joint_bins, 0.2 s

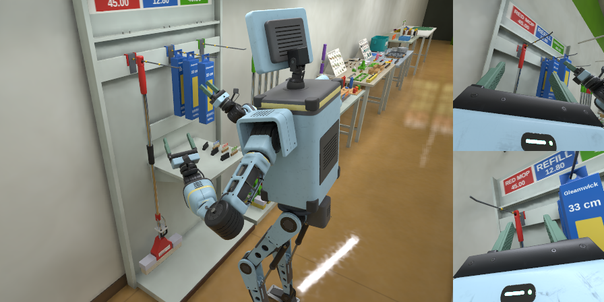R joints 59 22 -64 119 -59 -61 -99, 491 -40 505, 78 16 60, 19 -98 1, 60. L joints -8 63 -13 126 -118 -44 -11, 391 297 376, 70 -39 60, -50 -87 1, 92. Torso joints 517. Base. Camera -448 1214 961, 48 -74 -46, -84 -55 0

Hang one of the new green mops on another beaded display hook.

128 129 128 129 128 128 128 140 128 128 128 128 128 128 127 212 128 127 102 128
